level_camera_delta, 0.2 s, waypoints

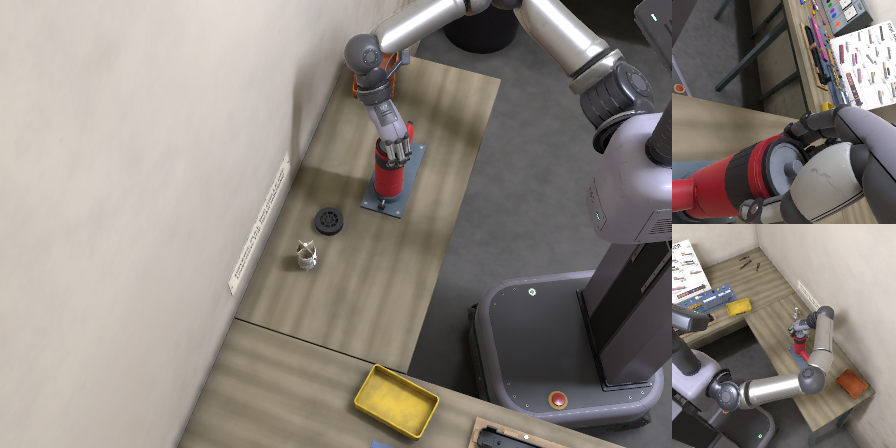R 75 1313 860, 0 100 0, 45 0 -89, 55, tips 13 5 104, 18 72 105, 3 74 105, -11 68 103. Camera 1480, -2 88 47, 100 3 0

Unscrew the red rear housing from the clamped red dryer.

R500500498500555500513t500493500i500507500m500506500r500510500
